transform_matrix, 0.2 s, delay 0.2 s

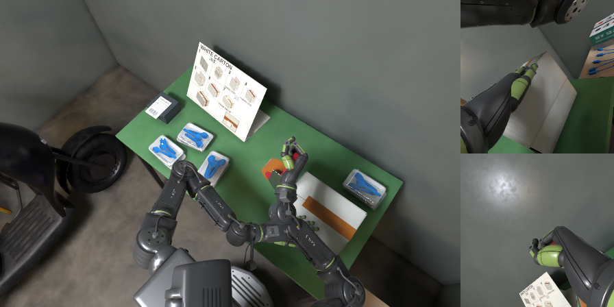R 531 147 477, 39 91 15, 90 -41 13, 0, tips 37 66 101, 21 42 64, 5 40 64, -10 36 61, -22 34 60. L 377 -35 171, 35 -28 -90, -67 59 -44, 29, tips 56 -104 74, 27 -143 97, 4 -153 102, -18 -145 98, -40 -125 83. Base. Camera 110 -99 1311, 29 36 -89, 68 -73 -7
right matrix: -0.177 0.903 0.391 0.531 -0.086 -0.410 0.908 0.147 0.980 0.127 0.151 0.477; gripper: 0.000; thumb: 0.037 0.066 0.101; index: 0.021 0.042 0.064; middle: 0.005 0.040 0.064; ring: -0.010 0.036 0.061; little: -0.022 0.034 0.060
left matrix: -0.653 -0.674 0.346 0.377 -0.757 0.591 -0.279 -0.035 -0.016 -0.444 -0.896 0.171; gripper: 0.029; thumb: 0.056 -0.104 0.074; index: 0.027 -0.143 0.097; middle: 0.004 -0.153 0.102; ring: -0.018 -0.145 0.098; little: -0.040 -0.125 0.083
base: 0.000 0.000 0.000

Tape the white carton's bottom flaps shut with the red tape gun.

right matrix: -0.176 0.904 0.389 0.534 -0.081 -0.407 0.910 0.120 0.981 0.129 0.144 0.504; thumb: 0.035 0.068 0.100; index: 0.022 0.047 0.057; middle: 0.006 0.042 0.059; ring: -0.011 0.042 0.049; little: -0.023 0.040 0.045
left matrix: -0.644 -0.705 0.299 0.376 -0.765 0.597 -0.241 -0.032 -0.009 -0.384 -0.923 0.158; gripper: 0.014; index: 0.026 -0.134 0.106; middle: 0.003 -0.142 0.112; ring: -0.019 -0.138 0.105
